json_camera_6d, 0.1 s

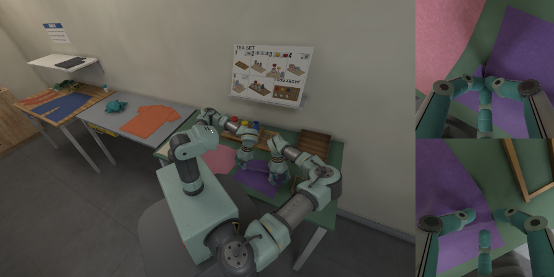R 371 222 981, 22 82 54, -1 55 -83, 29, tips 0 -23 147, 19 11 147, -20 11 147. L 199 162 1086, -4 73 69, 87 -32 39, 0, tips 0 8 143, 6 -4 142, -4 -1 139. Base. Camera 892, -13 -74 -66
{"right": {"position": [0.371, 0.222, 0.981], "rotation": [0.975, -0.177, -0.131, -0.012, 0.551, -0.834], "gripper": 0.029, "thumb": [0.000, -0.023, 0.147], "index": [0.019, 0.011, 0.147], "middle": [-0.020, 0.011, 0.147]}, "left": {"position": [0.199, 0.162, 1.086], "rotation": [-0.498, -0.609, 0.618, 0.866, -0.317, 0.386], "gripper": 0.000, "thumb": [0.000, 0.008, 0.143], "index": [0.006, -0.004, 0.142], "middle": [-0.004, -0.001, 0.139]}, "base": [0.000, 0.000, 0.000]}

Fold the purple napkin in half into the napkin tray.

{"right": {"position": [0.373, 0.222, 0.982], "rotation": [0.974, -0.180, -0.135, -0.011, 0.559, -0.829], "gripper": 0.038, "thumb": [0.000, -0.028, 0.147], "index": [0.024, 0.014, 0.147], "middle": [-0.025, 0.014, 0.147]}, "left": {"position": [0.199, 0.162, 1.086], "rotation": [-0.498, -0.609, 0.618, 0.866, -0.317, 0.386], "gripper": 0.024, "thumb": [0.000, -0.014, 0.127], "index": [-0.021, 0.012, 0.117], "middle": [0.019, 0.011, 0.119]}, "base": [0.000, 0.000, 0.000]}
